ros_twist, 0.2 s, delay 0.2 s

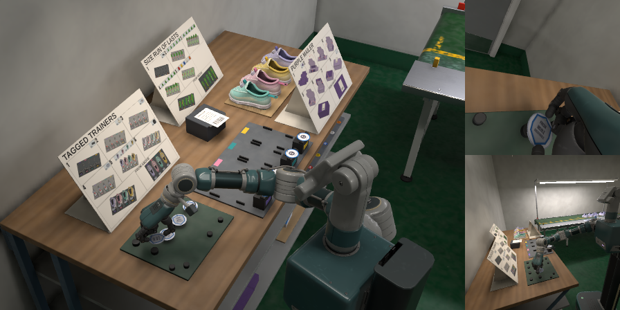R 598 103 881, 1 0 -100, 35 94 0, 26, tips 16 18 106, 16 76 107, 6 43 72, -10 40 64, -22 39 58. Base. Camera -296 718 2115, 52 -56 -65, -72 -69 0

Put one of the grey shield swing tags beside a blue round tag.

twist: {linear: {x: -0.065, y: -0.229, z: 0.037}, angular: {x: -0.01, y: 0.00, z: -0.49}}
gripper: {position: 0.025}
thumb: {thumb_x: 0.000, thumb_y: 0.000, thumb_z: 0.000}
index: {index_x: 0.000, index_y: 0.000, index_z: 0.000}
middle: {middle_x: 0.000, middle_y: 0.000, middle_z: 0.000}
ring: {ring_x: 0.000, ring_y: 0.000, ring_z: 0.000}
little: {little_x: 0.000, little_y: 0.000, little_z: 0.000}
cmd_vel: {linear: {x: 0.000, y: 0.000}, angular: {z: 0.00}}
